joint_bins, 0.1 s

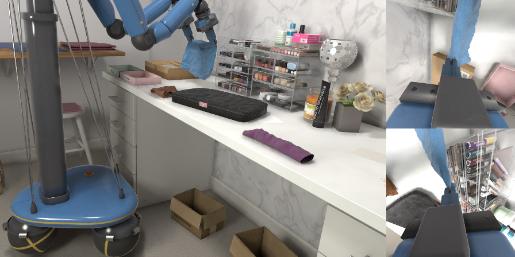R joints -6 20 112 -3 -103 -85, 603 -173 992, 48 0 -88, 88 0 48, 2. L joints -23 24 104 -10 -102 -72, 603 38 991, 47 -1 -88, -88 0 -47, 4. Torso joints 672. Base. Camera -353 -1533 1126, 51 80 -32, 85 -52 6

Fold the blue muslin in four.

129 130 123 128 129 128 10 128 130 122 129 129 129 13 128 128 128 128
